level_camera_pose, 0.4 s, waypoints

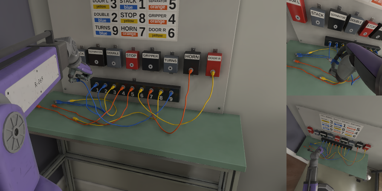R -298 381 958, -34 92 16, 58 7 81, 0, tips 18 36 104, 19 59 104, 7 33 70, -8 29 64, -17 31 56. Base. Camera 1367, 0 42 91, 100 1 0
R426595490466592516558507581000t500500500i500500500m500500500r500500500l500500500 B500500500

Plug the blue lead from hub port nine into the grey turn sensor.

R450589490472593525580508559000t501510494i502490494r500500499l501500501
